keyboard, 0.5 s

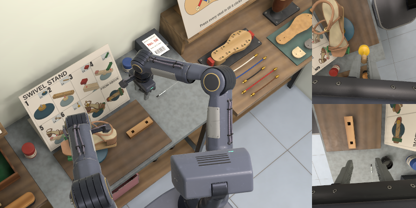R 6 1585 914, 0 100 0, -64 0 77, 48. L -193 1503 616, 0 100 -1, 24 -1 -97, 13. Base. Camera 2590, 4 88 48, 100 -4 0

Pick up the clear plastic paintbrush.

R> d82 f67 w93 x26 L> d37 f3 w98 x12
